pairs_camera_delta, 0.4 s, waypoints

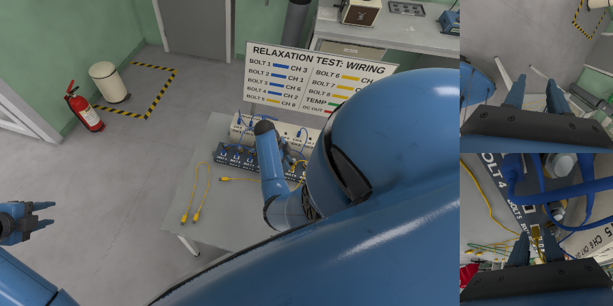R 244 45 947, 53 58 61, 27 -81 53, 28. L -522 172 635, 2 4 100, 5 -100 4, 40. Base. Head -36 57. Camera 1750, 0 -54 -84

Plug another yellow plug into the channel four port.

R: position x=-40 y=-18 z=-83 rotation rx=+8.0 ry=-15.0 rz=+2.9 grip=+8 | L: position x=-1 y=+0 z=+0 | base forward=+0 left=+0 turn_left=+0.0 | head pan=+0.1 tilt=+0.0
